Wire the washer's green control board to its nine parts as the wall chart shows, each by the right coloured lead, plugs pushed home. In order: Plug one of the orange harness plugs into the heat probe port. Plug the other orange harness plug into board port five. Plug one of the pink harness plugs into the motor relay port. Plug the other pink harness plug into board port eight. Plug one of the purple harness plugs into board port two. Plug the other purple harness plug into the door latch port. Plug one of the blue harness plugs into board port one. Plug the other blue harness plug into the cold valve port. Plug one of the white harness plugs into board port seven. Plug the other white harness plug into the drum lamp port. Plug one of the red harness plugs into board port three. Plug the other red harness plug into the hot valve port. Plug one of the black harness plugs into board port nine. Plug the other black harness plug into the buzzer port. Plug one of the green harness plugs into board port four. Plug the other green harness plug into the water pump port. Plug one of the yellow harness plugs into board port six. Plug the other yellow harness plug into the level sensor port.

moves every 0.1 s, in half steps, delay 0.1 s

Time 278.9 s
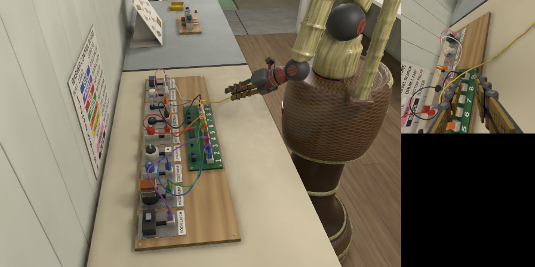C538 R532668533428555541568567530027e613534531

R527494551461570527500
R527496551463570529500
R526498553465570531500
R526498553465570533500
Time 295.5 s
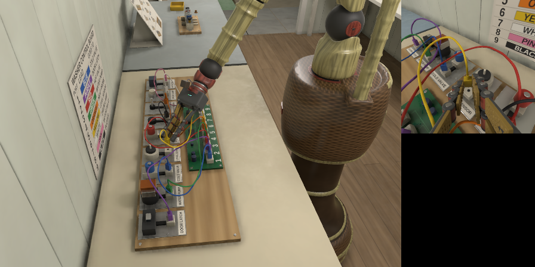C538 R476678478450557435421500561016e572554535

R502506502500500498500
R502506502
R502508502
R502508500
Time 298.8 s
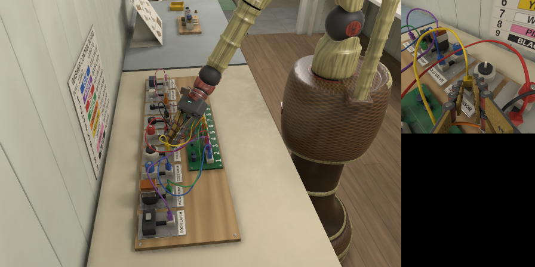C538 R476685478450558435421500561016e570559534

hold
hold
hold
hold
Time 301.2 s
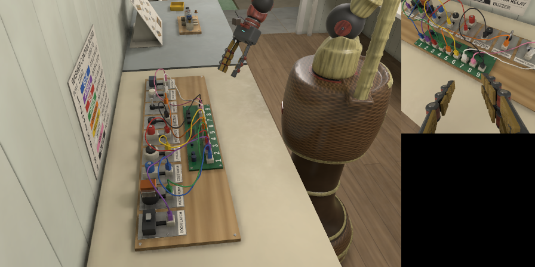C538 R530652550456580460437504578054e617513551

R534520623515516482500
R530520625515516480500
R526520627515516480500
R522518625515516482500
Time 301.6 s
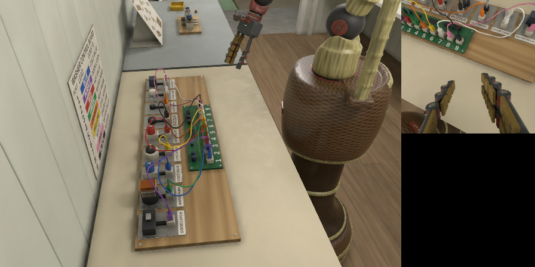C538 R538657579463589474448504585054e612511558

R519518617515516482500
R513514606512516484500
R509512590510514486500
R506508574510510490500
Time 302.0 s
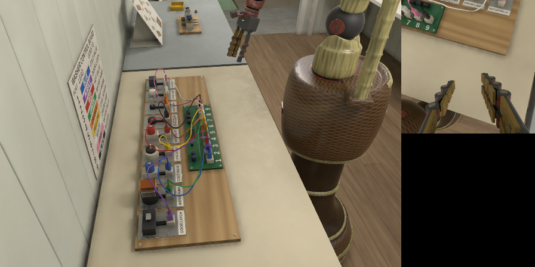C538 R541661602471595484458503591054e606511569

R504506552508508492500
R503502534506506494500
R502500516
hold
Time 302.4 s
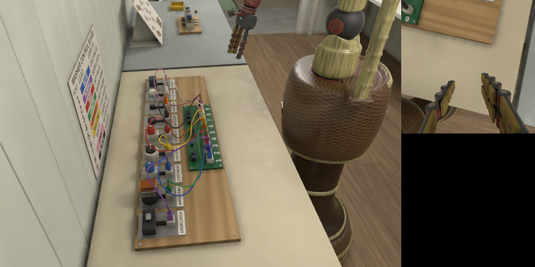C538 R541662613476596489463501593054e602512574

hold
hold
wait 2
R502498496
R502498494
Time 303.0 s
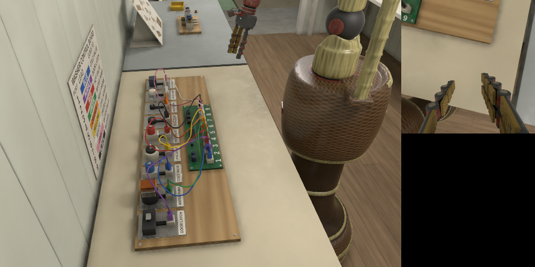C538 R541663613476597490463500593054e602512575

hold
hold
hold
hold
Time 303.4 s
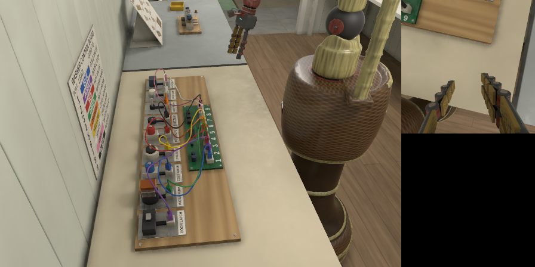C538 R541663612476597490463500593054e602512574

hold
hold
hold
hold
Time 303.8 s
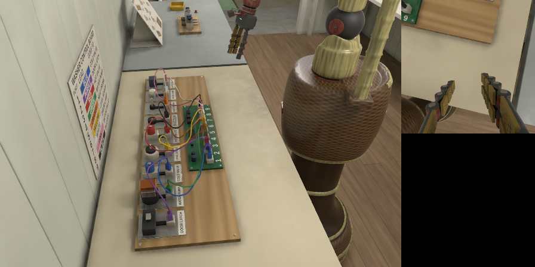C538 R541663612476597490463500593054e602512574

hold
hold
hold
hold
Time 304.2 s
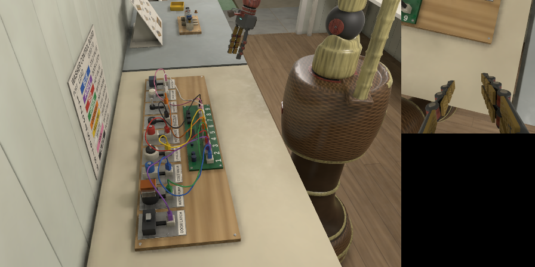C538 R541663612476597490463500593054e602512574

done
